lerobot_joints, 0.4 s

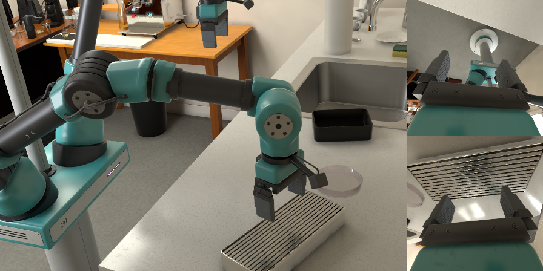R joints -8 54 52 -20 77 37, 799 -242 116, 1 0 -100, -40 -92 0, 94. L joints -17 9 104 -20 74 24, 500 263 286, 0 0 -100, 0 -100 0, 94. Camera 987 -1039 715, -35 81 -47, 93 35 -10
{"right_j1.pos": -7.8, "right_j2.pos": 53.7, "right_j3.pos": 52.3, "right_j4.pos": -20.5, "right_j5.pos": 77.2, "right_j6.pos": 36.6, "right_grip.pos": 100, "left_j1.pos": -17.2, "left_j2.pos": 9.2, "left_j3.pos": 103.8, "left_j4.pos": -19.9, "left_j5.pos": 74.1, "left_j6.pos": 23.9, "left_grip.pos": 100}

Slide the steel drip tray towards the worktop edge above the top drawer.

{"right_j1.pos": -6.9, "right_j2.pos": 55.5, "right_j3.pos": 53.2, "right_j4.pos": -20.8, "right_j5.pos": 74.4, "right_j6.pos": 36.7, "right_grip.pos": 100, "left_j1.pos": -17.2, "left_j2.pos": 9.2, "left_j3.pos": 103.8, "left_j4.pos": -19.9, "left_j5.pos": 74.1, "left_j6.pos": 23.9, "left_grip.pos": 100}
